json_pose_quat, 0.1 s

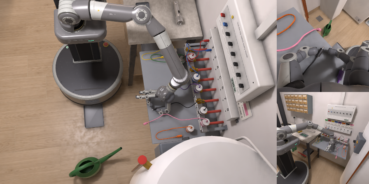R 563 429 16, 42 -52 -74, -70 -70 10, 29, tips 0 -27 158, 30 122 159, 0 25 160, -30 125 157. Base. Camera 955 191 1597, -30 9 -95, 11 99 6
{"arm": {"position": [0.563, 0.429, 0.016], "rotation": [0.180, 0.869, -0.341, 0.310], "gripper": 0.029, "thumb": [0.000, -0.027, 0.158], "index": [0.030, 0.122, 0.159], "middle": [0.000, 0.025, 0.160], "ring": [-0.030, 0.125, 0.157]}, "base": [0.000, 0.000, 0.000]}

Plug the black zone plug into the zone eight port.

{"arm": {"position": [0.557, 0.436, 0.013], "rotation": [0.186, 0.861, -0.364, 0.302], "index": [0.030, 0.125, 0.157], "middle": [0.000, 0.026, 0.160]}}
